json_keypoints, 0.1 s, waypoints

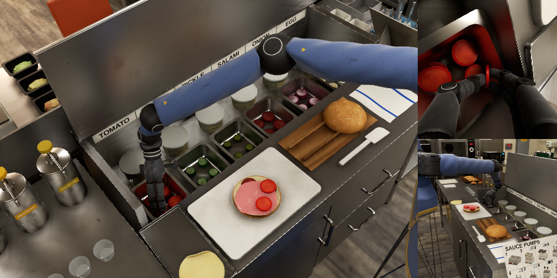R 933 74 62, -24 48 -84, -37 76 54, 3, tips 0 -14 177, 15 12 178, -15 12 179. Base. Camera 379 702 1369, 30 -57 -77, -92 -39 -7
{"arm": {"points": [961.4, 16.1, 163.3, 937.0, 65.0, 55.8, 928.3, 82.7, 68.4], "thumb": [0.0, -14.0, 177.1], "index": [15.2, 11.7, 178.3], "middle": [-15.2, 12.2, 178.7]}, "base": [0.0, 0.0, 0.000]}

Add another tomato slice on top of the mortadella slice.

{"arm": {"points": [964.3, 9.5, 199.3, 939.1, 59.6, 92.7, 931.5, 75.0, 103.7], "thumb": [0.0, -11.2, 175.3], "index": [15.2, 10.1, 178.0], "middle": [-15.2, 9.4, 177.9]}, "base": [0.1, 0.0, 0.000]}
